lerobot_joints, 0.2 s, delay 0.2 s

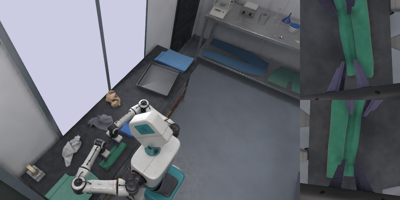R joints 89 14 -94 95 89 -87 -11, 419 -8 32, -1 -1 -100, 100 4 -1, 26. L joints 92 39 -97 111 90 -84 -15, 412 143 32, -1 0 -100, -100 -4 1, 24. Torso joints 254. Base. Camera -202 532 1639, 33 -53 -78, -81 -58 6
{"right_j1.pos": 88.9, "right_j2.pos": 14.3, "right_j3.pos": -93.8, "right_j4.pos": 95.3, "right_j5.pos": 89.1, "right_j6.pos": -86.6, "right_j7.pos": -11.5, "right_grip.pos": 20, "left_j1.pos": 91.5, "left_j2.pos": 38.7, "left_j3.pos": -97.1, "left_j4.pos": 110.8, "left_j5.pos": 89.5, "left_j6.pos": -84.2, "left_j7.pos": -15.5, "left_grip.pos": 19, "t1.pos": 254.3, "forward.pos": 0.0, "left.pos": 0.0, "turn_left.pos": 0.0}

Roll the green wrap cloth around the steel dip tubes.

{"right_j1.pos": 88.3, "right_j2.pos": 14.4, "right_j3.pos": -94.2, "right_j4.pos": 95.5, "right_j5.pos": 88.4, "right_j6.pos": -86.1, "right_j7.pos": -11.4, "right_grip.pos": 20, "left_j1.pos": 90.8, "left_j2.pos": 38.7, "left_j3.pos": -97.4, "left_j4.pos": 111.0, "left_j5.pos": 88.7, "left_j6.pos": -83.7, "left_j7.pos": -15.2, "left_grip.pos": 19, "t1.pos": 254.3, "forward.pos": -0.1, "left.pos": 0.0, "turn_left.pos": 0.0}
